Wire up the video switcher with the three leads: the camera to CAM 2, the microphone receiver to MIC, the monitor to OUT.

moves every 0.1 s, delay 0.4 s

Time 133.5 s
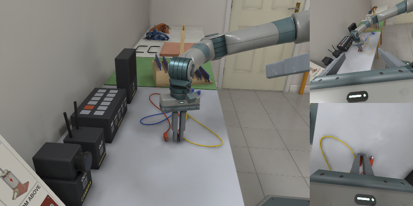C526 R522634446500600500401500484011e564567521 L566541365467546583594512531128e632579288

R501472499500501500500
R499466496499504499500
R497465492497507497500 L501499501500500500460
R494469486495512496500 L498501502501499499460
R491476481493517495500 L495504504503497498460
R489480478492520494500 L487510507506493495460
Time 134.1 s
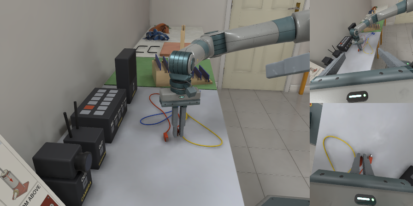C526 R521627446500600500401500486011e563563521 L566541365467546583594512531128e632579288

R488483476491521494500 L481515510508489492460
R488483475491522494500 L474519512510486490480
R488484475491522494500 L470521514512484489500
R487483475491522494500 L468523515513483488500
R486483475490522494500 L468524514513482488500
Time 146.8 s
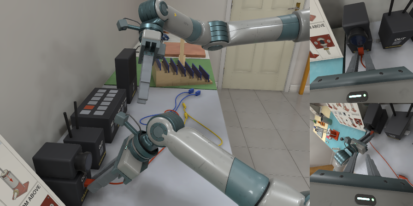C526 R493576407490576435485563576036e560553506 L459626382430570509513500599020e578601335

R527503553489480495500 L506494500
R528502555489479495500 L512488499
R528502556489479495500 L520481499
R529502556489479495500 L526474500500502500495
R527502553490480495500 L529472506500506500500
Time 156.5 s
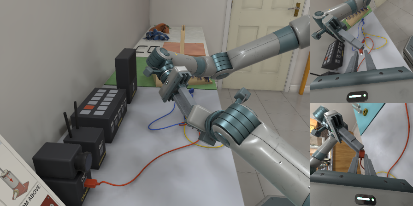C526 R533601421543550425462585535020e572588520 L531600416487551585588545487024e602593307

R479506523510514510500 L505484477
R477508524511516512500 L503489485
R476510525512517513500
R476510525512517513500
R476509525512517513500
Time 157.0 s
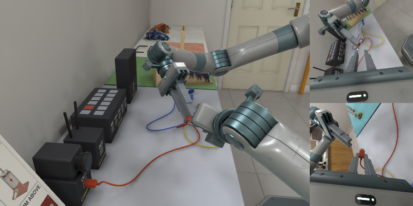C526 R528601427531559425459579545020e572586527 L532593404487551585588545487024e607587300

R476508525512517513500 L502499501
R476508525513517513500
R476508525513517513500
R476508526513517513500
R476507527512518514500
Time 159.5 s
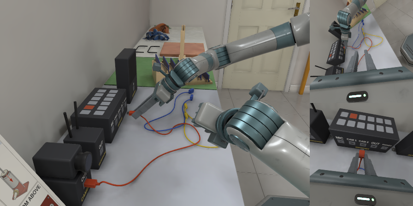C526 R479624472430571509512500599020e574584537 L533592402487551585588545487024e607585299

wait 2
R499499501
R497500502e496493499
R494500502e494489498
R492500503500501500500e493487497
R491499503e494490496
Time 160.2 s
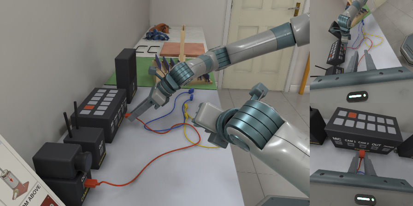C526 R477626473429570509512500599020e574585536 L533592402487551585588545487024e608585299

R492500502
R494499501
R496499501
hold
R497499502
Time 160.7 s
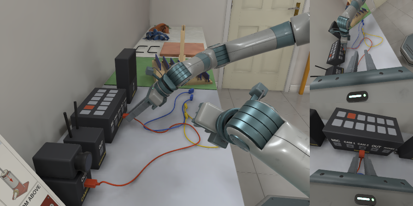C526 R474627473429570509513500599020e572581536 L533592402487551585588545487024e607586299

hold
hold
R496500502
R493500502
R489501503
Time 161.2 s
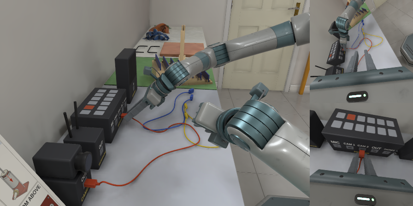C526 R473626473430571509513500599020e571580535 L533592402487551585588545487024e607586299

R484502503
R483503503
R482503504
R485503503
hold
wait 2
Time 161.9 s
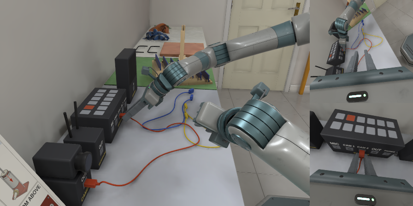C526 R471626474430571510513500599020e571580534 L533592402487551585588546487024e607586299

hold
R487502503
R490502502
R494501502
R499500501
R501500501
R503499500
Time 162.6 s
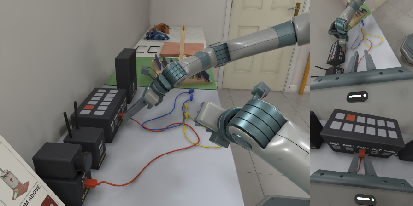C526 R471626474430571510513500599020e571580533 L533592402487551585588546487024e607586299

hold
hold
hold
hold
R503499500
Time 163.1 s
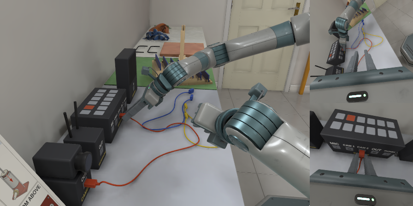C526 R471626474430570509513500599020e571580535 L532592402487551585588545487024e607586299

hold
R503499500 L501500504499500500503
R502499500 L501501510498500499500
R501499500 L502504522496499497500
L502508536494497495500
R500499501500500500511 L501511549492496494500
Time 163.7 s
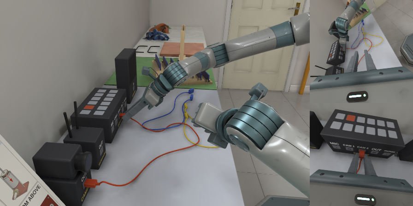C526 R471627474429570509513500599020e571580535 L532592402487551585588545487025e607586299

L501514558491495493500
R503496501 L501515563490494492500
R509491500 L502515565489494492500
R517483499 L503515565489494492500
R525476500500499500500 L503515565489494492500
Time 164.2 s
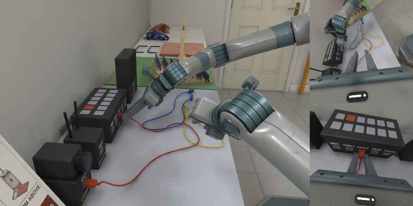C526 R471627473429570510513500599031e571580534 L533595414488557581591539486027e597588307

R533471504500497500500 L503515565489494491500
R539469512500494500500 L502515565489494491500
R544469522500490500500 L502515565489495491500
R549470532500486499500 L503515565489495492500
R552472539500483499500e534483572 L503515564489495492500
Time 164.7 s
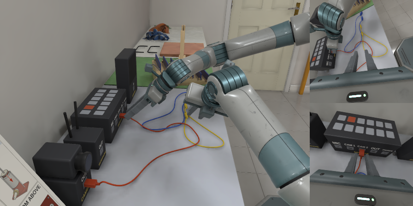C526 R476621473429570509513500599031e572579539 L533602440489570571596526489027e577593329

R553472543500482499500e541480575 L504516564489494492500
R554472543500481500500e546477573 L503517560489494492500
R554472543500481500500 L503521556490495493500
R555473543500481499500 L503524548492496494500
R555472543500481499500 L503526541493497495500
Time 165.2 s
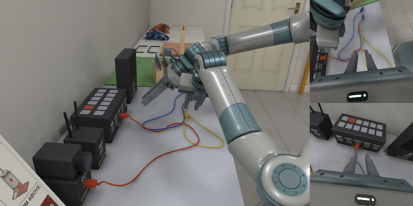C526 R494610483429570498497500600031e582574563 L533609465494581559599512493027e561592358

R554472542500482499500 L502525532495497496500e500506539
R552473540500482500500 L502519523496498498500e502506529
R546476534500484500500 L502513514498498499500
R536482527500487500500
R524487517
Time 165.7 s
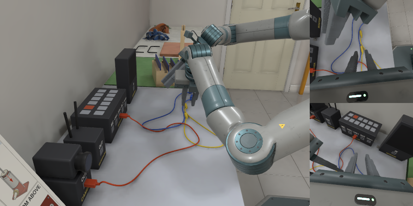C526 R515599501432570480471500596031e605564590 L534618486500588548600502498027e557592380

R513492508499495499500 L500500499500500500500
R506496503
hold
R501499500500500500500
hold
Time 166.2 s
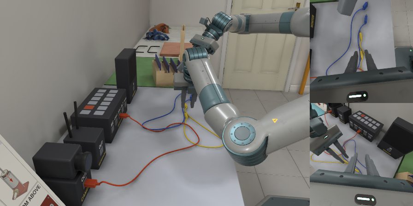C526 R530592513436570468455500589031e624556602 L535623491500589545600500500027e558593385

L501499499
hold
hold
R501499498 L500500498
R501499497
hold
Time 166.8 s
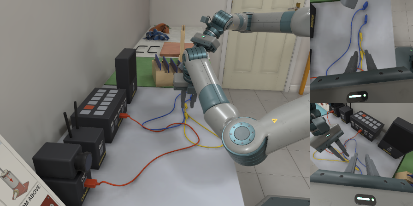C526 R530591514437570467454501589031e625556603 L534623491500589545600500499027e558593385

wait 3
L501503499
L501508499500499500500
L500516499
L500521499500498500500
L500523499
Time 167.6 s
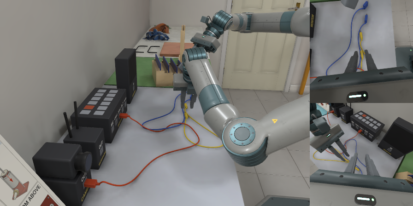C526 R530591513437570467454501589031e624556602 L534623491500589545600500499027e558593385

L501521499
L501516499500499500500
L501510499
hold
hold
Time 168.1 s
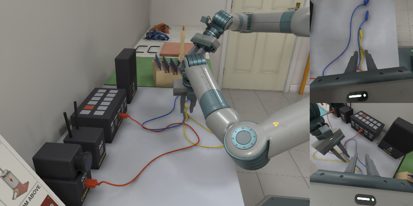C526 R530591513437570467454501589031e624556602 L534630491500589545600500501027e560597384

L501501499500500500473
hold
hold
hold
hold
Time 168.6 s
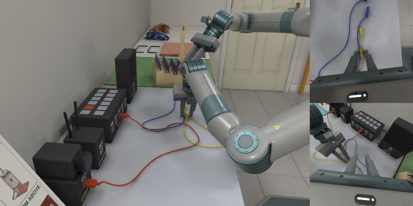C526 R531591513437570467454501589031e624556602 L534633491499589545600500502027e561598384

hold
L500498499
L500493499
L499483498
L499472497500499500500
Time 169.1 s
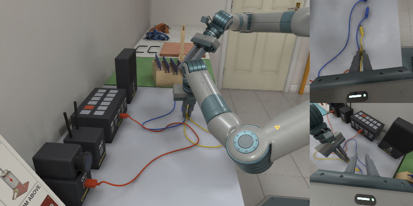C526 R531591513437570467454501589031e624556602 L534633491500589545600500502010e561598384

L495466491500495500500
L489468483500491500500
L481475473500486500500
L474483464500481500500
L470488458500478500500e503501473
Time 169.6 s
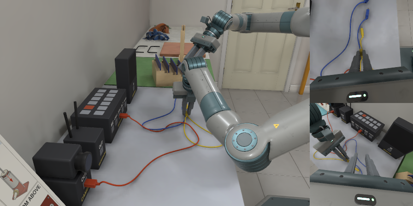C526 R530591513437570467454501589031e624556602 L534628491499589545600500503010e559595384

L468492455500476500500
L467493455500475501500
L467494454500475501500
L466494453500475501500
L467494453500475500500
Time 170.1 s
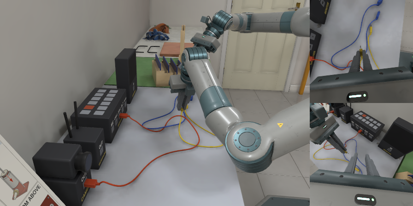C526 R530591513437570467454501589031e624556602 L525620479489589544597499525010e558593374

L467493452500475500500
L467494452500475500500
L467494452500475500500
L467494452500475500500
L468494453499476500500
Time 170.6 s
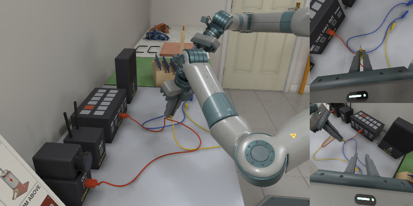C526 R530591513437570467454501589031e624556602 L511618461475589538583500556010e560592364

L468493452499475501500
L468493452499475501500
L468493452500475501500
L468493451500475501500e500496493
L469494452500476500500
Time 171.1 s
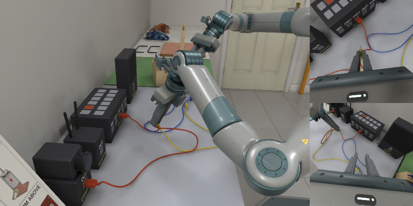C526 R530591513437570467454501589031e624556602 L498616442464589527559499581010e561590356

L470499457500478500500
L470505464500481500500
L472515475499487501500
L474522485499492501500
L476524494
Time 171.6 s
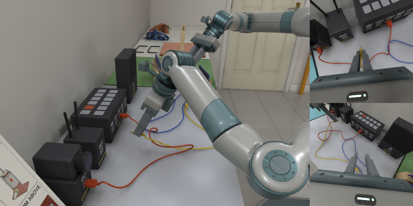C526 R530591513437570467454501589031e624556602 L485614423457589513529500596010e561588353

L478522499500498501500
L483515501
L487508501
hold
hold
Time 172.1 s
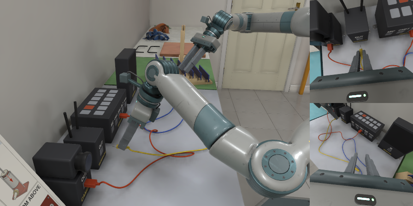C526 R530591513437570467454501589031e624556602 L473621415456589506514500599010e560589355

hold
hold
hold
hold
L501499500
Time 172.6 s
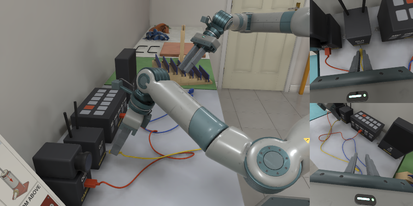C526 R530591513437570467454501589031e624556602 L469624416455589506513500599010e560589357

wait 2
L500498500
L498498500
L495498501
L493498501500499499500
L492498501
L492499501
L494499500
L496499500
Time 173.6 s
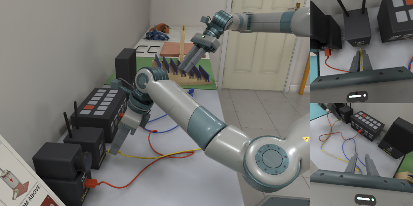C526 R530591513437570467454501589031e624556602 L468623416455589506513500599010e559588358

L498498500501500501500
hold
hold
hold
L497498500
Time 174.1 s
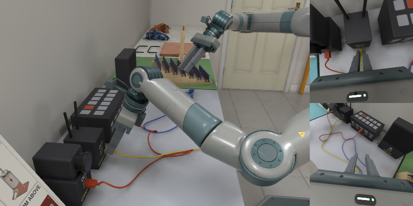C526 R531591513437570467454501589031e624556602 L465624417456590505512500599010e558587360

L496498500
L492499500
L489499501
L487500501
L485501502
L483502502
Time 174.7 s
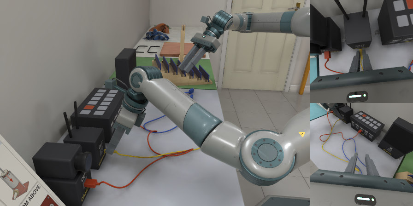C526 R531591513437570467454501589031e624556602 L465623417456590506512500599010e557586361

L485502501
L485501501
hold
hold
hold
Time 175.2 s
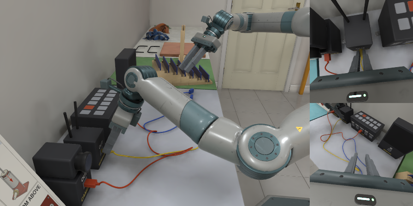C526 R531591513437570467454500589031e624556602 L463624417458591505512500599010e556584364

hold
L488501501
L490500501
L495500500
L499499500
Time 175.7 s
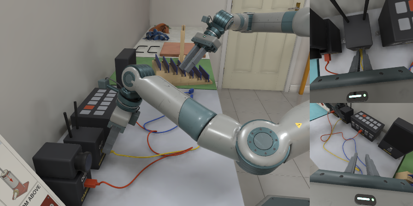C526 R531591513437570467454500589031e624556602 L463624417460592505513500599010e555583365

L502498499
L504498500
hold
hold
hold
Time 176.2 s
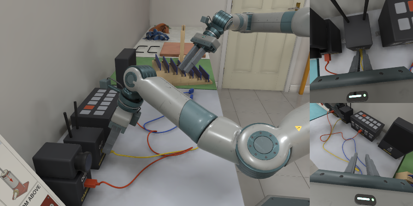C526 R530591513437570467454501589031e624556602 L463624417457590505512500599010e556585362

hold
hold
R504497505 L503498500
R507495512 L502498500
R512491524 L501498500
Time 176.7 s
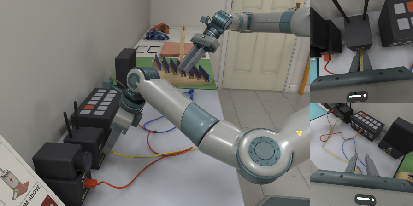C526 R530591513437570467454501589031e624556602 L463624417455589506512500599010e557586361

R516487534501500500500 L500498500500500499511
R520484544
R522482550 L501497500
R522482551 L504493499
R521483547 L507487498
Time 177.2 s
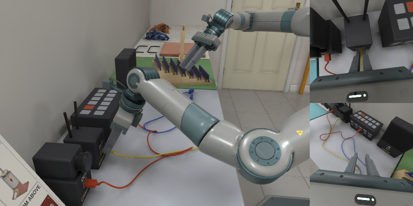C526 R533589519437570467454500589031e631553605 L463624417455589506512500599012e557586361

R517485537 L512477498500501501500
R513489527 L518470500500502500505
R508493515 L523468508500505500500
L528470518500510500500e498496499
L532476532500516500500e498499504
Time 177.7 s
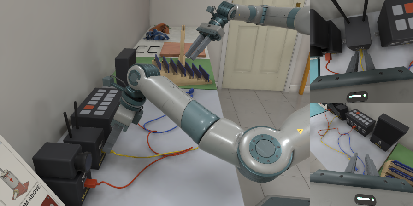C526 R541583539437571467454500589031e651546611 L464620417456589506513500599021e557585360

L536481543500521500500e498501509
L538484551500524500500
L539486554500525500500
L540488555500525500500
L541492557500526499500
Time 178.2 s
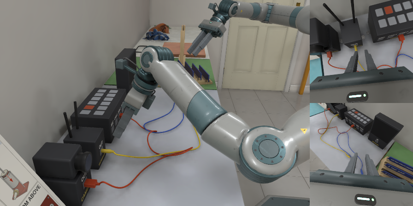C526 R543581543437571467454500589031e656545612 L475609426456589512527500596026e556583359

L542497558500526499500
L543501559501526499500
L544505560501526500500e499509529
L545507561501526500500
L546508561501526500500
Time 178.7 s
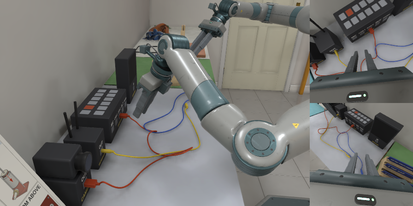C526 R543581543437571467454500589031e656545612 L490605448463589526559501581026e555583366

L546508561500526500500
L546509561500526500500
L546509560500526500500
L546509559501525500500
L545510558501525499500e503505542
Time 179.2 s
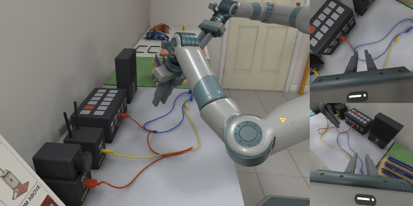C526 R543581543437571467454500589031e656545612 L508608473475589538583500555026e554586378

L542513554501522500500e505507541
Re498498500 L539518550500520500500e507508539
L533522543500515500500e509509533
L529524536500512500500e510510529
L522521527501509500500
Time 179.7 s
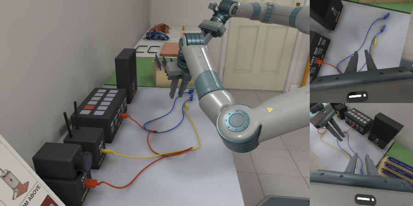C526 R543582543437571467454500589031e655545612 L526613497489589544597500523026e555588393

L516516519501506500500
L510509511
hold
hold
hold
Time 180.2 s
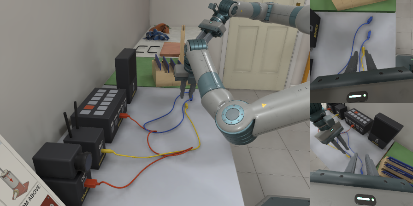C526 R543581543437571467454500589031e655544612 L536622511497589545600500507026e558591404

hold
L500503499500501500500
L500508500500502500500
L500516501500503500500
L500522503500504500500
L500523503500504500500
L500521502
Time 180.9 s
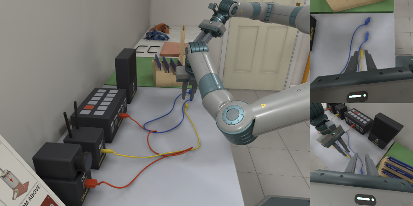C526 R543581543437571467454500589031e655544612 L537623513498589545600500505026e559592405

L501516500
L501511499
hold
hold
hold
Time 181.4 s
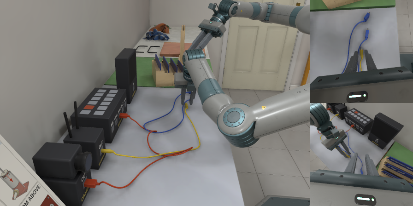C526 R543581543437571467454500589031e655544612 L537632514500589545600500500026e560595405

L501501499500500500474
hold
hold
hold
hold
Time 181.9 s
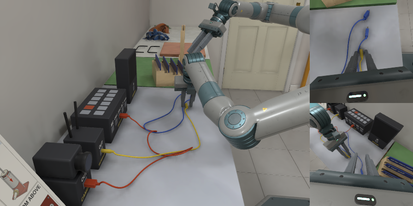C526 R543581543437571467454500589031e655544612 L537633514500589545600500500026e561596405

hold
L502498499
L502493499
L501482499
L500472497500499500500
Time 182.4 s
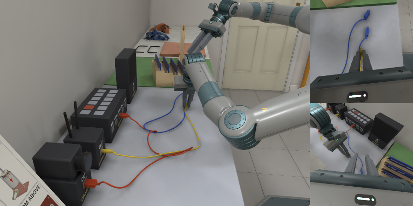C526 R543581543437571467454500589031e655544612 L537633514499589546600501500010e561596405

L495466492500496500500
L489468485500491500500
L481475476500485500500e494494486
L474483468500481500500e496499480
L470489463500478500500e498503477
